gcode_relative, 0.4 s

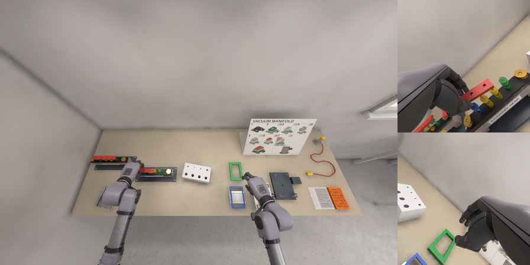R 324 -256 207, 33 9 -94, 91 24 34, 29, tips 15 25 124, 22 69 125, 5 69 125, -11 40 66, -27 37 59. L 396 335 188, 22 7 -97, -97 11 -21, 17, tips 15 -30 125, 22 -62 126, 5 -62 125, -12 -43 55, -28 -40 51. Base. Head 0 62. Camera 224 0 968, 47 0 -88, 0 -100 0

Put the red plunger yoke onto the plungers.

T1 G91 G1 X0.0 Y0.0 Z0.0 A0.0 B0.0 C0.0 S29.5
T2 G91 G1 X6.2 Y-35.0 Z-14.3 A-5.4 B11.4 C4.5 S2.7
